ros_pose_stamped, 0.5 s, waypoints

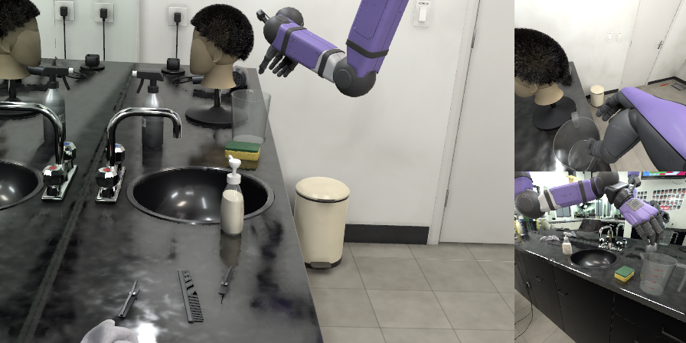R 479 234 236, 33 45 -83, 78 -63 -3, 42, tips 15 19 122, 21 76 123, 4 76 123, -12 77 120, -28 79 107. Camera -1613 425 730, 93 -8 -36, -6 -100 6
pose: {position: {x: 0.4786, y: 0.2337, z: 0.2355}, orientation: {x: -0.865, y: -0.406, z: -0.259, w: 0.141}}
gripper: {position: 0.0420}
thumb: {thumb_x: 0.0148, thumb_y: 0.0190, thumb_z: 0.1220}
index: {index_x: 0.0208, index_y: 0.0757, index_z: 0.1229}
middle: {middle_x: 0.0040, middle_y: 0.0763, middle_z: 0.1227}
ring: {ring_x: -0.0124, ring_y: 0.0770, ring_z: 0.1199}
little: {little_x: -0.0276, little_y: 0.0785, little_z: 0.1071}

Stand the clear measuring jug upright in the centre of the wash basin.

pose: {position: {x: 0.5380, y: 0.2124, z: 0.2480}, orientation: {x: -0.884, y: -0.360, z: -0.277, w: 0.114}}
gripper: {position: 0.0424}
thumb: {thumb_x: 0.0146, thumb_y: 0.0185, thumb_z: 0.1222}
index: {index_x: 0.0206, index_y: 0.0756, index_z: 0.1227}
ring: {ring_x: -0.0124, ring_y: 0.0768, ring_z: 0.1199}
little: {little_x: -0.0276, little_y: 0.0779, little_z: 0.1076}
